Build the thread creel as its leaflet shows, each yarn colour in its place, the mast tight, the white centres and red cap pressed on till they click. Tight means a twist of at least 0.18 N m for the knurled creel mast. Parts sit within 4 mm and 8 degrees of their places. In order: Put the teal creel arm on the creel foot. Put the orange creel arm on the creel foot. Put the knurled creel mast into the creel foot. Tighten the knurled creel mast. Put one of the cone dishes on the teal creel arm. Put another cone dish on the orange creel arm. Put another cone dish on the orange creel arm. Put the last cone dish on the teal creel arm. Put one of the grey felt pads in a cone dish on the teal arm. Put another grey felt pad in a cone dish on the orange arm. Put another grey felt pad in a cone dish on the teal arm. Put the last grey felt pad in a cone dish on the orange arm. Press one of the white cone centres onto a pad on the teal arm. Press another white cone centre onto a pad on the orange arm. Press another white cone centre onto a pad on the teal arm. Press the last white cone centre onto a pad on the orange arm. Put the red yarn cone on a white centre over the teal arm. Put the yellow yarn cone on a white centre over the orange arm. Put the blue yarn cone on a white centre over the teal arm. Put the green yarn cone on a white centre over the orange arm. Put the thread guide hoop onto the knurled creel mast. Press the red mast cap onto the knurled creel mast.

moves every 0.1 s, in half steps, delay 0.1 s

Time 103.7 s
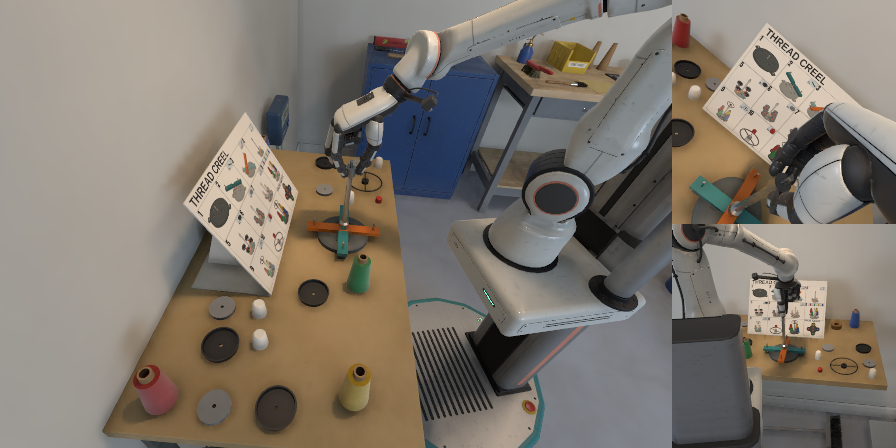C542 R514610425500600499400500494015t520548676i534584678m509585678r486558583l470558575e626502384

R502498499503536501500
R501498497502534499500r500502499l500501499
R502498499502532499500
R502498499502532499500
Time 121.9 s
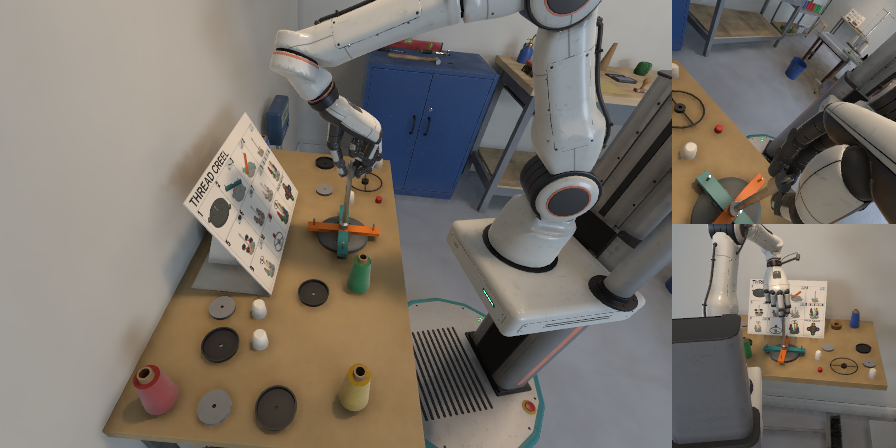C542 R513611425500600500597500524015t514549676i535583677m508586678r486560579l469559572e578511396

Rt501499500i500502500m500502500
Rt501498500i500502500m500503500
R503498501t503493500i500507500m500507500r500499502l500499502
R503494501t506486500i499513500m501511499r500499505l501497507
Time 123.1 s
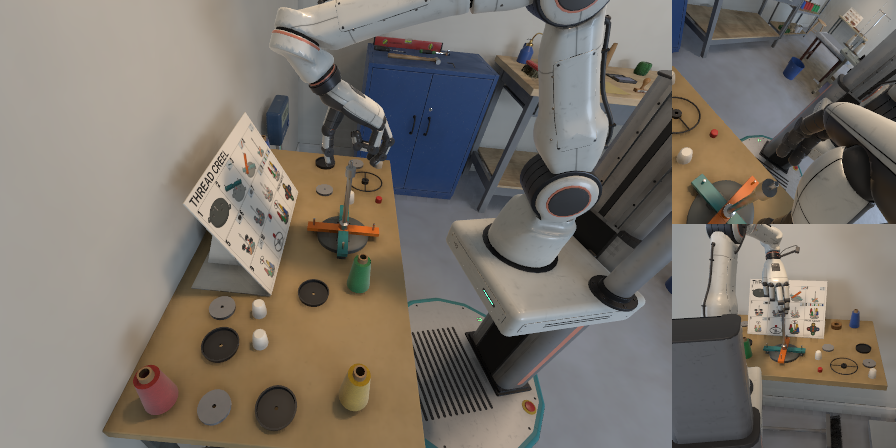C542 R513603424500600500597500523084t521514677i534620678m509619678r486557593l470555583e580509396

R500532453
R494542445500496500500
R486550438498492501500
R474560426498484501500
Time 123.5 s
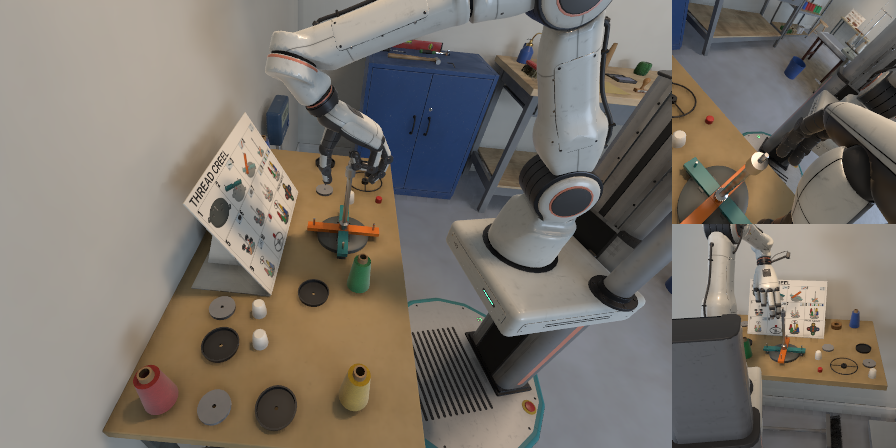C542 R512611413500600500597500526085t521513677i534620678m509620678r486557594l470555584e579510393

R463566418498478501500
R456570417498472501500
R454570418499466503500
R456572417497460504500
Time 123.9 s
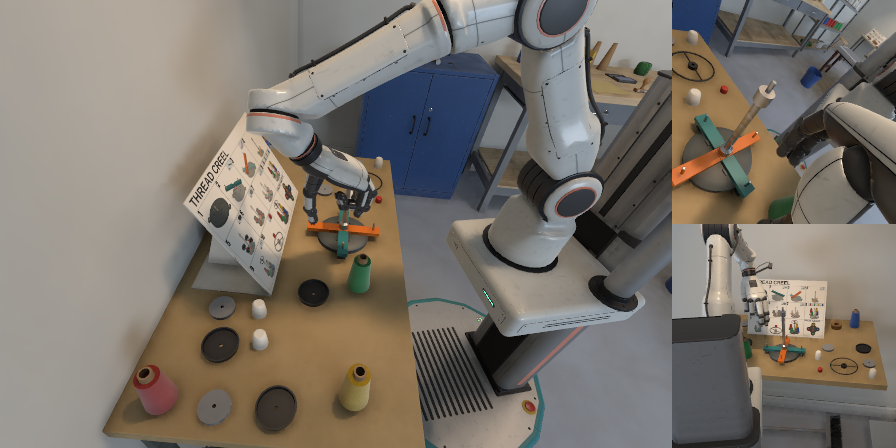C542 R504626395501600501591499542085t521513677i534620678m509620678r486557594l470555584e569515386

R463574418497456504500
R474576422497456504500
R482578429497460504500
R489576448497470504500
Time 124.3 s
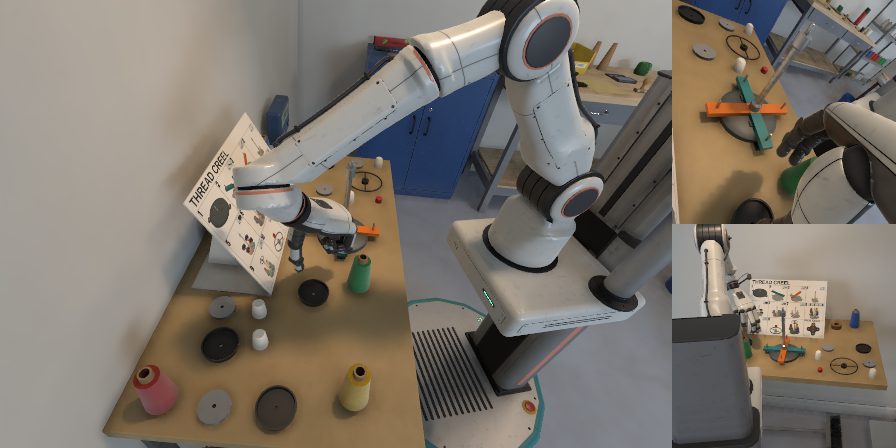C542 R496643377501600501573499569085t521513677i534620678m509620678r486557594l470555584e561523375

R494566469496482502500
R498550487496492502500
R501532497
R501512502
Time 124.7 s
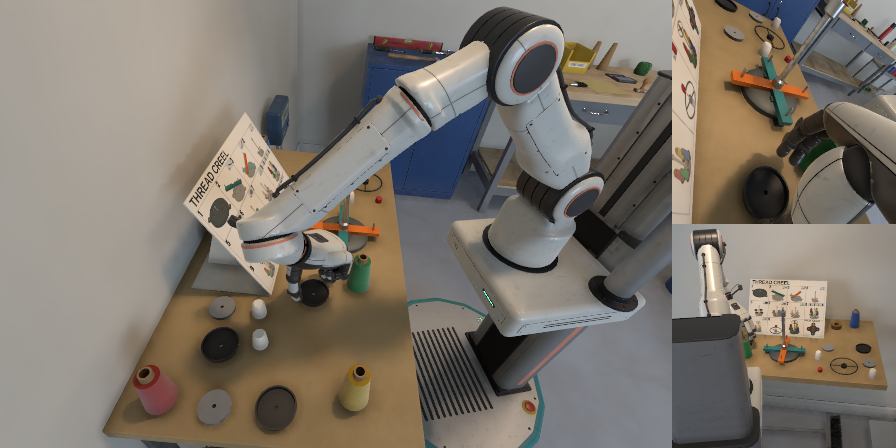C542 R495657371500600500565500576085t521513677i534620678m509620678r486557594l470555584e556529369

R501502502498498501500
hold
hold
R502512504
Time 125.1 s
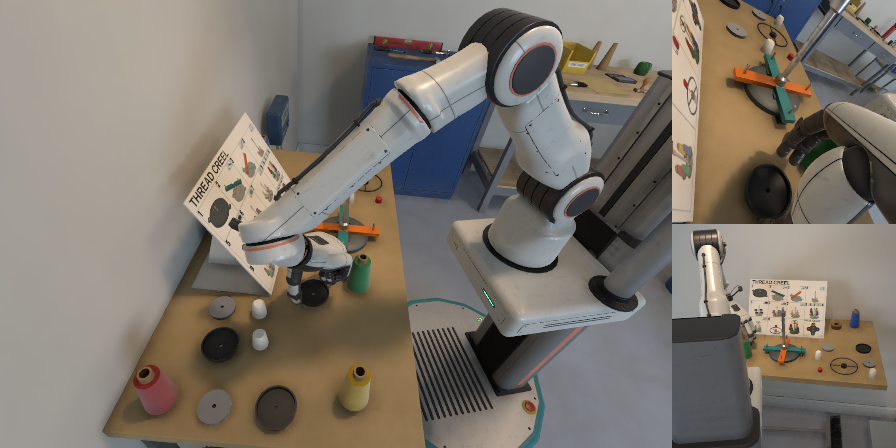C542 R495658371500600499564501577085t521513677i534620678m509620678r486557594l470555584e556529369

R504526505
R504530503
R501522502
R503512501
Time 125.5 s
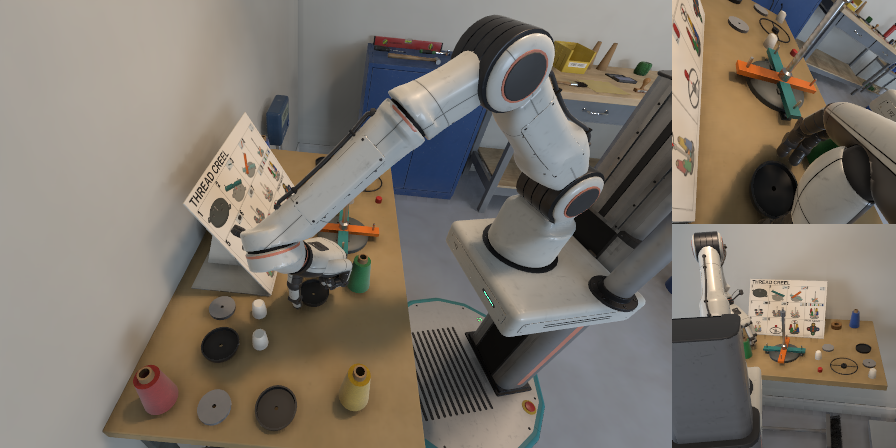C542 R495663371500600499564500577085t521513677i534620678m509620678r486557594l470555584e554531368

hold
hold
Rt500505500i500495500m500495500
hold
Ri500495500
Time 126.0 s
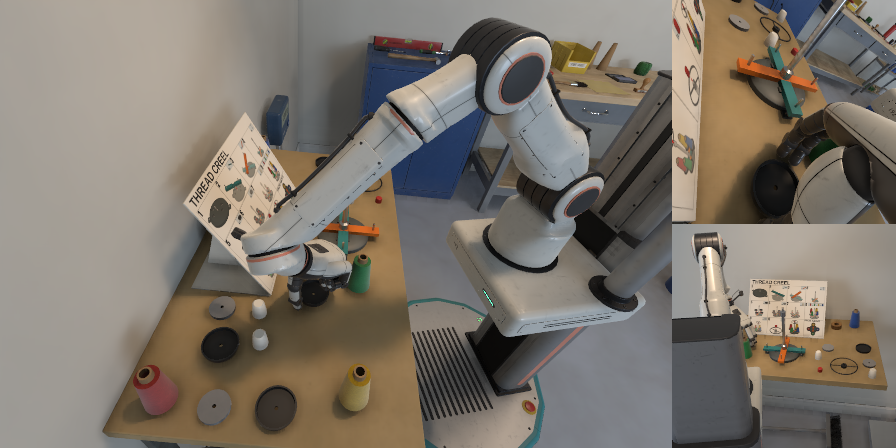C542 R496664372500600500564500577083t521514677i534619678m509619678r486557594l470555584e553532368

Rt500504500i500495500m500495500
Rt500504500i500495500m500495500
Rt500504500i500495500m500495500
Rt500499500i500495500m501500500
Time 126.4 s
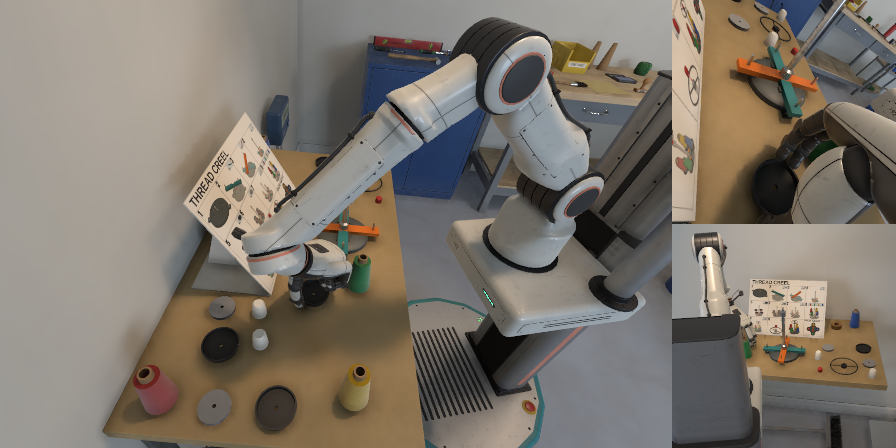C542 R496664371500600499564500577072t521519677i534613678m509612678r486557594l470555584e553532368

Ri500495500m500501500
Rt500502500i499499500m500499500
Rt501508500i499498500m500497500r500500498l501501498
Rt501512499i499496499m500495499r500500496l501501496
Rt501512499m500495499r500500496
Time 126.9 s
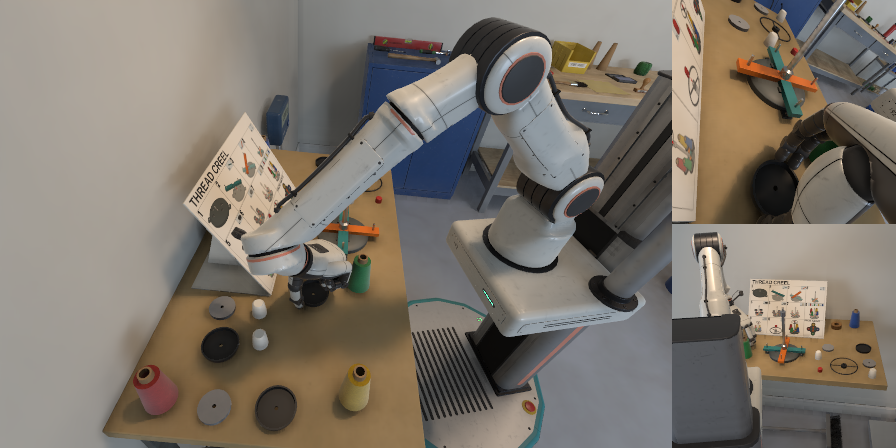C542 R496664372500600500564500577071t521519677i534610678m509611678r486557594l470555584e553532368

R501492502i499494499m500494499r500500496l501501496
R501478502r499500496l501501497
R502462514i500494500r499500496l501501497
R506450532r500501496l500501497
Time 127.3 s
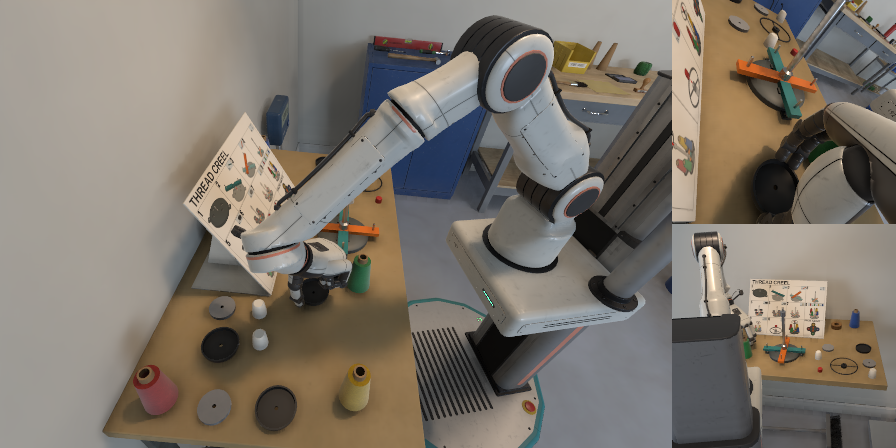C542 R495663371500600499564501577069t521520677i534610678m509611678r486557589l470557579e554531368

R516442557500502500500
R529436579500506500500t500511499r500501496l500501497
R545442591502510499500
R558454594502512499500r499501497l500501497
